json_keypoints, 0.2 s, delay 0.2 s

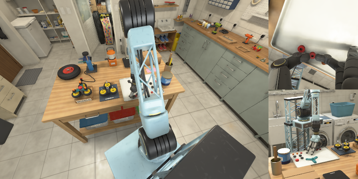R 508 -203 890, 0 0 -100, 18 -98 0, 14, tips 0 -22 157, 30 118 163, 0 15 159, -30 120 161. Camera 4 160 1710, 54 -37 -76, -56 -83 0
{"arm": {"points": [507.1, -202.8, 1010.0, 504.6, -186.1, 890.0, 510.5, -219.1, 890.0], "thumb": [0.0, -21.6, 156.9], "index": [30.3, 117.8, 163.0], "middle": [0.0, 15.2, 158.6], "ring": [-30.3, 119.7, 161.2]}}

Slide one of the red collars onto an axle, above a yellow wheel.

{"arm": {"points": [507.3, -202.8, 1020.0, 506.0, -192.7, 900.1, 509.5, -212.4, 900.0], "thumb": [0.0, -17.5, 156.2], "index": [30.3, 109.3, 168.9], "middle": [0.0, 10.2, 157.1], "ring": [-30.3, 107.2, 169.4]}}
